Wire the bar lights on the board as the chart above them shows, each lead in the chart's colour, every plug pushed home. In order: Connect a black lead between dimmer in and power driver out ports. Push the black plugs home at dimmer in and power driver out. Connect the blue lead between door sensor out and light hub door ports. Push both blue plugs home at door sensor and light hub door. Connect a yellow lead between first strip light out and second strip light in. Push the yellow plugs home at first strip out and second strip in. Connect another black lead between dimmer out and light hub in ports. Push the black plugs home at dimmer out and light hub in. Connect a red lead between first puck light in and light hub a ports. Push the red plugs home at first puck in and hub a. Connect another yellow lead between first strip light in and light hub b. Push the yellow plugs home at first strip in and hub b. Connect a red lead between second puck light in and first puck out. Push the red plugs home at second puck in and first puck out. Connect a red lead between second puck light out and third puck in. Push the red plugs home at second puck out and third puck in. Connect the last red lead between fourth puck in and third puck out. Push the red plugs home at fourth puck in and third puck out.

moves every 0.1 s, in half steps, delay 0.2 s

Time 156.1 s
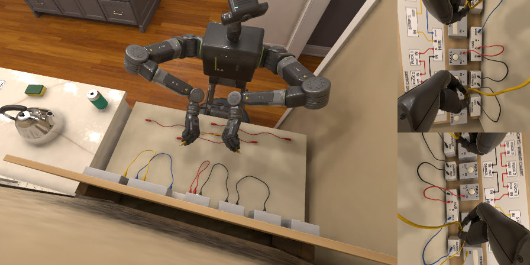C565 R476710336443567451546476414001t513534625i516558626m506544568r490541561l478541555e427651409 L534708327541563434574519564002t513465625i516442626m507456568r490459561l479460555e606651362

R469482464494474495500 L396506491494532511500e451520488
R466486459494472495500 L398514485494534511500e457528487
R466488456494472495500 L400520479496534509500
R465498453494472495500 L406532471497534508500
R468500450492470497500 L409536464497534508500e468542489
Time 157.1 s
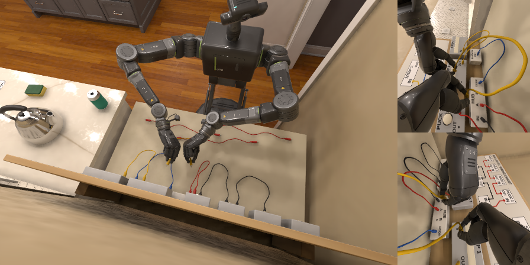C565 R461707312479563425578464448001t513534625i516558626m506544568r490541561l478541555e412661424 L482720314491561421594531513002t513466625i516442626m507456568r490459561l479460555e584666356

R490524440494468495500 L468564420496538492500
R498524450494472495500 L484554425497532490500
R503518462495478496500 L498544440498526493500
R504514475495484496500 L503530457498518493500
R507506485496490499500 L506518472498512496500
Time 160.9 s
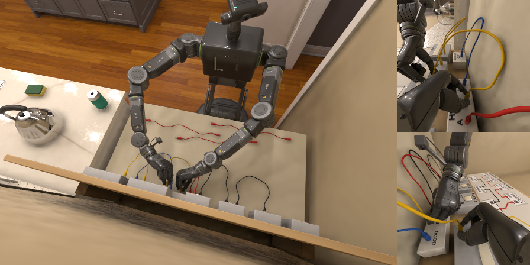C565 R458715290510558419588457480003t514534625i517559627m506545564r490543556l477542552e422679406 L471739286470564429595522480003t513467625i517441626m507455564r489457556l478458551e567685358

Rt501494499i499506499m500500502r500498503l501499502 Lt501505499i499495499m500500502r500502503l501502502
Ri498504499m500501504r500497504l501499503 Lt502503499m500503505r501503504l500501503
Rt501498500i499502499m500500505r500498506l501498505 Lm500501504r500502507l501502505
Rl501500503 Lt501500500i499499500l500500504
Ri500499500m500498505l500500502 Lm500501504r500500504l500500502
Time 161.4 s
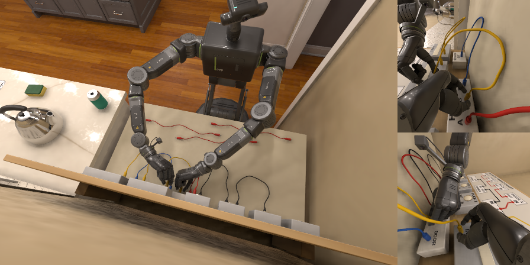C565 R458715289510558419588457480011t514529624i516565626m506545567r490540560l478541554e422679406 L471739286470564429595522480009t514471624i516436625m507457567r490459559l478460554e567685358

Rm500498504r500500502l500500502 Ll500500502
Rm500499504r500500502 Li500501500m500501504r500500502
Rr500500502 Lr500500502
Rr500500502l501500501 Ll501500501
R503498502502498501500m500501501 Lm499499501
R505500504508496499500 L505500504507504498500l500500501
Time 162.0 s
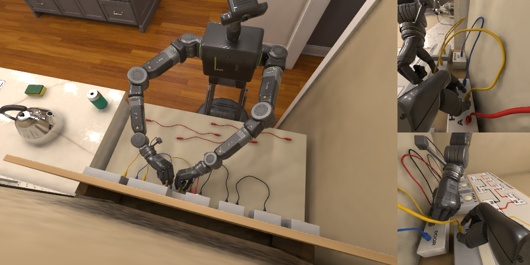C565 R458715289510558419588457480009t515530625i516564626m507543573r490540565l478540558e422679406 L471739286470564429595522480009t514471624i515436625m507458573r490460566l478460558e567685358

R506500502514494498500l500499501 L507502508514508498500m500499501l500501501
R506498502511496498500 L507500508511508498500m500499501
hold
hold
Rt501503500i500497500 Lt501498500i500502500
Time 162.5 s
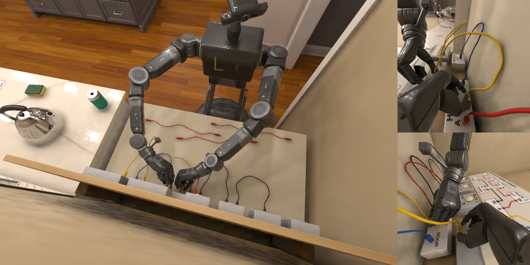C565 R459716290513564424588458480009t515530625i516564626m507544574r490540566l479539560e424676404 L472740287468569435595523477009t514471624i515436625m506457574r490460566l479461559e566684359

Rt500506500i500494500 Lt500495500i500504500
R503498502 Lt500496500i500504500
Rt500505500i500494500 Lt500496500i500505500
Rt500500499 Lt500496500i500505500
Rt502517494i503483493m500500499r500500499l500500499 Lt500501500i500505500
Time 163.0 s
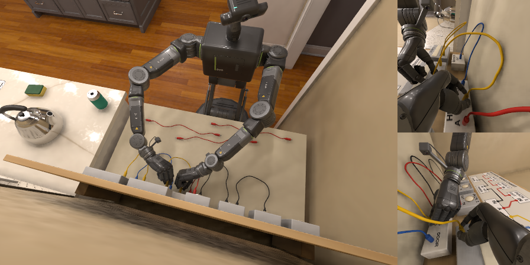C565 R459716290513564424588458479003t515534625i516559626m507544574r490540566l479539560e424676405 L472740287468569435595522477004t515467624i516440625m506456574r490460566l479461559e566684359

Rt504533484i506469483m500500497r500500497l501500497 Lt502485495i503515494m500500499r500500499l500500499
Rt506544475i509460473 Lt504468485i506529484m500500497r500500497l501500497
Rt507543475m500500497r500500497l501501497 L503496500t507456475i509538474
R500494503m500500497r500500497l501500497 L503494500t506458475m500500497r500500497l501499497
R497492500m500500497l500500498 L502490497t506458475m500500497r500500497l501499497
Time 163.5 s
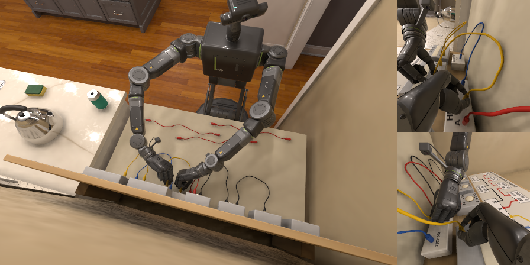C565 R459716290513564424588458479000t514536624i516556625m507544572r490540563l479539557e424676404 L472740287468569435595522477000t515465624i516444625m506456572r490460564l479461558e566684359

R496492495m500500497r500500497l500500498 L503490492t506459476m500500497
R494494491500500500500 L504492485i509539475m500500497r500500497l500500498
R491498486t506540476m500500497r500501497l500501498 L505494481e485522506
R489498482 L504496478t506460477i509540474m500500497r500499497l500500498e485524506
R490498480t506540477i509459473m500500497l500501498 L507498475
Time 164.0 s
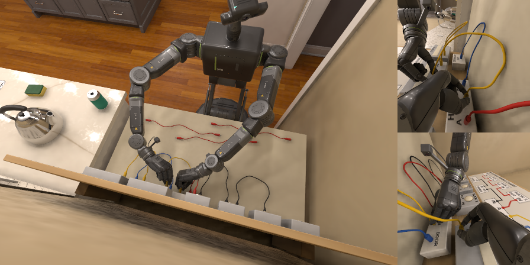C565 R458715289514564425588458480000t516537623i516557625m507544567r491540559l479540554e425676404 L472739286468569435595523477000t516463623i516443625m506456568r490460560l479460554e564684359

R490500480m500500497r499501499 L507496475m500500497r500499498l500499498
L506496479
R491498486 Lt504461477m500499497r500499499l500499499
Rt504539478m500501499r500501499l500501499 L506498479
Rt505540477 L506498482e496514502
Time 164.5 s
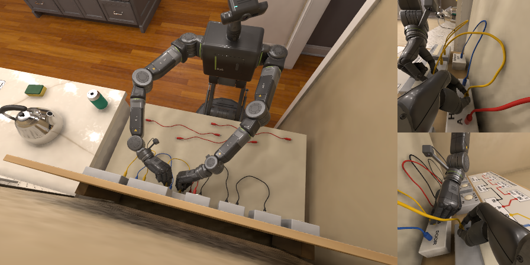C565 R457715288514564425589458481000t517538623i516558625m507544563r490541557l478541552e428678401 L471739285467569436594523476000t517463623i516442625m506456564r490459557l478459551e561688360

R498498496 L505498494r499499499l500499500e514506495
R506498505t503531484i506467482 L505498504t502469485i506532483e524492491
R507498508t501511496i502488496 L504498505t501489496i502512496r500500499
Rt501500500i500501500 Lt501501500i500499500r501501501l500501500
R505496504t501499500i500502500 L503498502t501501500i500499500
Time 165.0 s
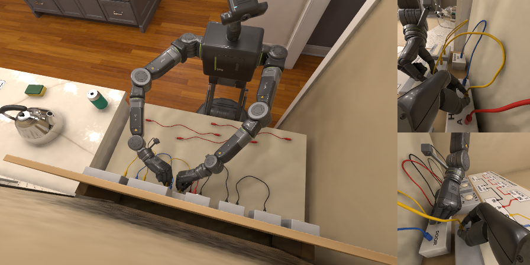C565 R458715288513564424588458480000t516537623i516558625m507545562r490542556l478542551e426677402 L471739285468569435595522477000t516463623i516442625m506455563r490458556l478458551e564688359

Rt501499500 Lt501501500i500499500
Rt501499500i500502500 Lt501502500i500499500
Rt501496500i499504500m500500502r500499502l500499501 Lt501503499i500497499
Rt500495500m500498504l501498503 Lt500503499i499497499
Rt499496500i499502500m500498507r500499506l501498505 Lt500502500
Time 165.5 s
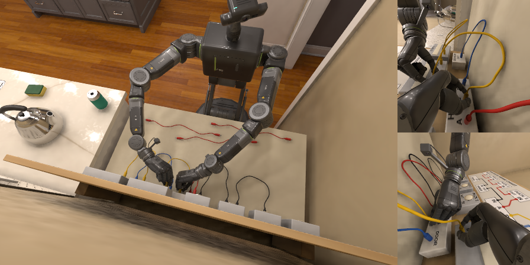C565 R458715288513564424588458479004t516534624i516561626m507545562r490542556l478542551e425676403 L471739285468569435595522477004t517466624i516439626m506455563r491459557l478459551e565687359

Rt499498500m500499504r500499504 Lt498502501i499499500m500501505r499501502l500500503
Rm500500502 Lm500501504r499501506l501501503
Rm500500502r500500502l500500502 Lt498501501i500500501m500501508l501502506
Rr500500502 Lm500500505r500501504
Rm499500502r500500502l500500502 Lr500500502l500500504
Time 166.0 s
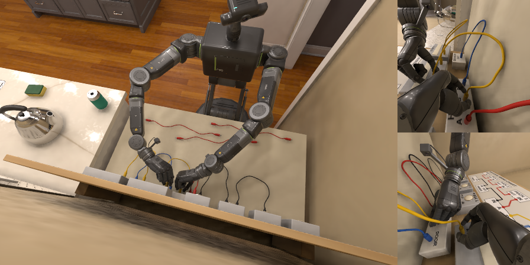C565 R458715289513564424588458480009t516529624i515564626m507543568r490540562l479540556e425676403 L471739285468569435595522477009t516470624i515436625m506456566r490460561l478460554e565687359

Rm499500502r500500502l500500502 Lm500500502r500500502l500500502
Rm500500502r500500502 Lm500500502r500500502l500500502
Rm500500502r500500502 Lm500500502r500500502
Rm500500502l501500501 Lm500500502
R502496504500500497500 L502494504500498503500
R504492505499502494500m500501502 L504492505502496507500
R503484512497508490500 L509484512503492512500
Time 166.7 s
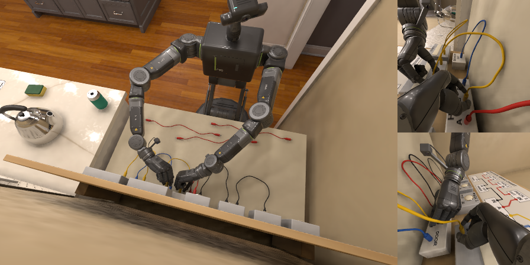C565 R458715289513564424588458479009t516529624i515564626m506543573r490540566l479539559e425676403 L471739285468569435595522477009t515470624i516436626m507456573r490460566l478461560e565687359

R506474522498514486500 L513472522503484515500
R511464536498520486500 L522456537502476517500
R515456549500526487500 L532448550503468515500
R517456561502530491500 L548448559503462512500
R518462566504532495500 L562450567503458510500e547422501
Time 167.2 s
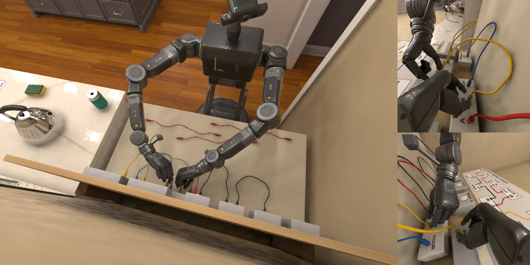C565 R459711292512562423582450472009t516529624i515564626m506544574r490540566l479539559e419676409 L473734289468567433594532488009t515470624i516436626m507456574r490460566l478461560e574682356

R516472568503534500500 L574456569502458504500e555440504
R517480571504534501500 L584462569503458500500e550444508
R515486569505532504500e484476538 L589468568502460497500e540446510
R514494568508530506500 L592474567501460496500e534452511
R514500568508530506500 L596478565502462494500e530460510
